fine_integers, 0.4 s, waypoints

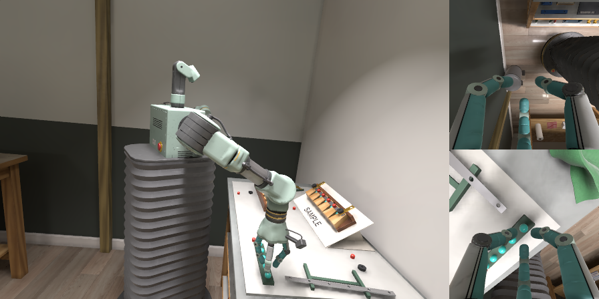R 100 -630 67, 0 0 -100, -95 31 0, 27, tips 0 -22 147, 19 11 147, -19 11 146. L 354 384 198, 0 0 -100, 0 -100 0, 44, tips 0 30 147, 25 -15 146, -26 -15 147. Base. Camera -385 -1098 547, 52 83 -21, 86 -51 9
10033,-63048,6665,18388,-25451,-25,2713,0,-2152,14673,1862,1079,14671,-1874,1086,14649,35371,38445,19800,-31413,1,23,4364,0,3001,14671,2545,-1508,14606,-2591,-1487,14653,0,0,0

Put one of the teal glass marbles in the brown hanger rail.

10183,-63213,3596,18413,-25496,36,1663,0,-1652,14673,1363,779,14671,-1474,885,14650,35405,38360,19814,-31413,7,10,4391,0,2975,14600,2571,-1534,14615,-2615,-1484,14640,0,-5,-5
